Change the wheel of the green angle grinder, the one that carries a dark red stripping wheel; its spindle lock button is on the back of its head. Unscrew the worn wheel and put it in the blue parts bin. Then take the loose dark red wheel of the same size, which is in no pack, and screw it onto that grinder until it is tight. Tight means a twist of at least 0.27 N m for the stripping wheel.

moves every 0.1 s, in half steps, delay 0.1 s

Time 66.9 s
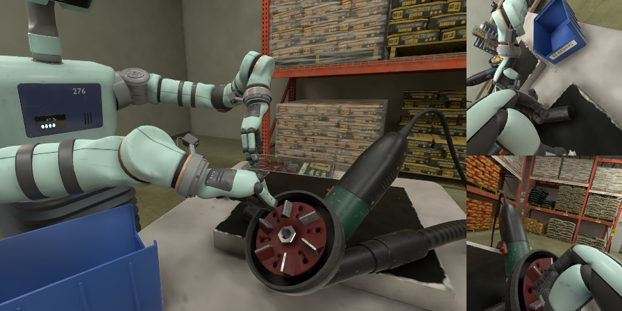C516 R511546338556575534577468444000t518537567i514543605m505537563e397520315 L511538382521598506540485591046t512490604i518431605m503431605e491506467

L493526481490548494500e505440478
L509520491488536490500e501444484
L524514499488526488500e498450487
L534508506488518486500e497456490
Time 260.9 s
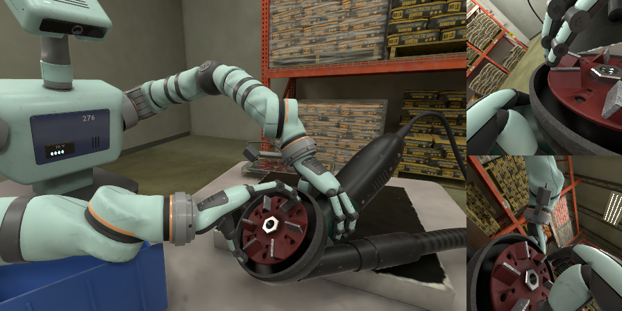C516 R511549328572569513565428523081t513483600i518597600m503597601e394526301 L535556340505600494440508580056t501494603i521427606m505425606e486492425

R502496504
Ri500499500
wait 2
R500498504504504503500
R500498504506510504500i500499500
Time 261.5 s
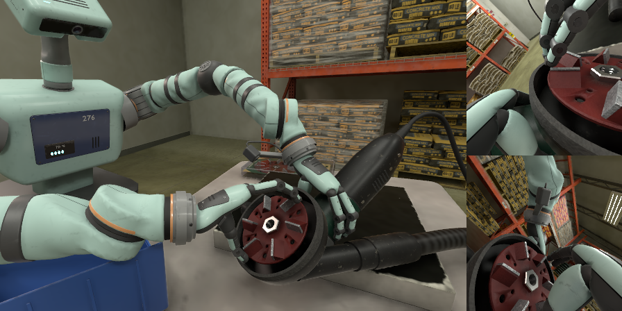C516 R511549328572569513565428523081t513482599i518596600m503597601e394526301 L535556340505600494440508580056t501494603i521427606m505425605e486492425

R500498504510516506500
R500498504513518509500t501501501
R500498504518522509500t502501501
R498498505520526508500
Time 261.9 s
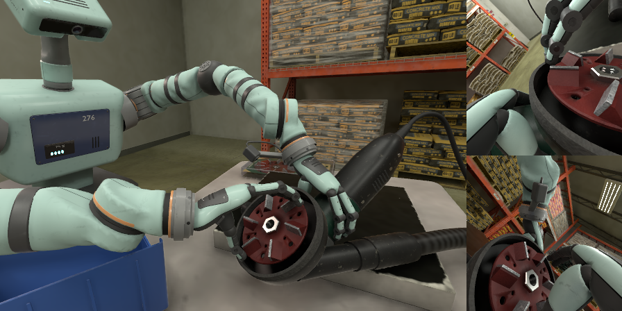C516 R511549328570571511570429511081t511482599i518596600m503597601e394523300 L535556340505600494440508580056t501494603i521427606m505425605e486492425

R498500505521526510500e514480506 L500502504
R498500505519526511500t503502501
R498498505516524510500t503503501
R498500505515518508500
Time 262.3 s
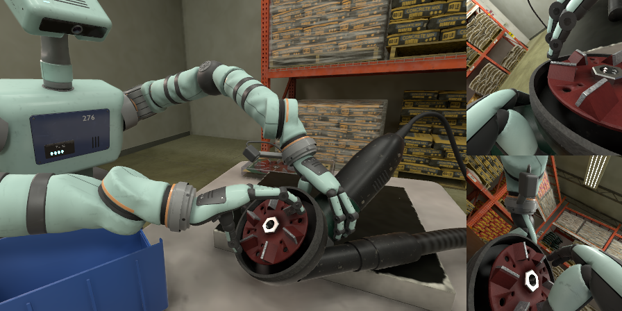C516 R510550328567574509574434487081t512481599i518596600m503597601e396519301 L535556340505600494440508580056t501494603i521427606m505425606e486492425

R500498504509510504500
hold
R500498504501502502500
hold
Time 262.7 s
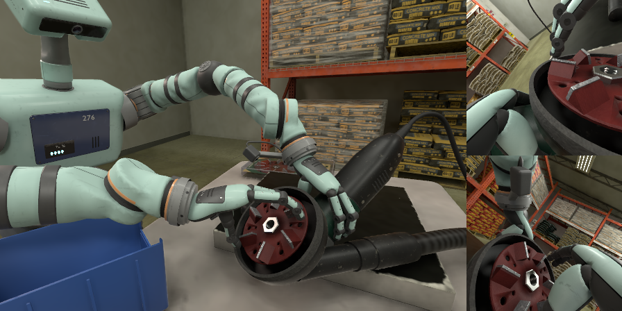C516 R510550328565575508575438476081t513482599i518596600m503597601e397518301 L535556340505600494440508580056t501494603i520427606m505425605e486492425

hold
R500496504504506503500t501503501
R500496504510514506500
R500498504515520508500
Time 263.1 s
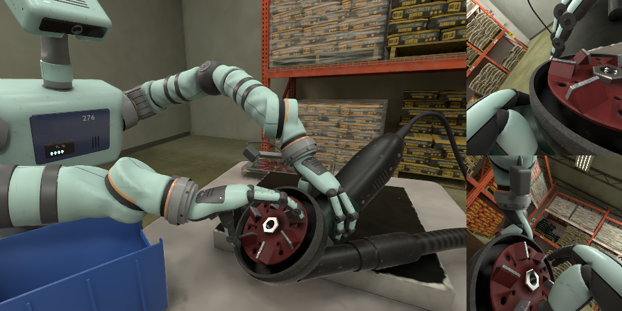C516 R510550329565576508575438475081t513482599i518597600m503597601e397518302 L535556340505600494440508580056t501494603i520427606m505425605e486492425

R500498504521524510500i500498501
R498498505521526512500
R498498505521526510500
R500498504521526510500
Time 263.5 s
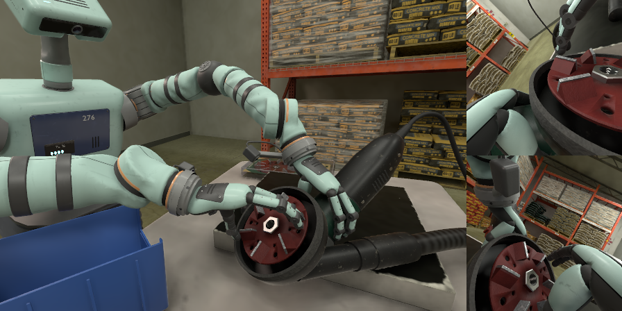C516 R509550329561579508572449453081t513483599i518596600m503597601e400518303 L535556340505600494440508580056t501494603i520427606m505425605e486492425

R500498504519526511500
R500498504519526511500e524494517
R500498504519524511500i500498501
R500496504515520508500t502502501
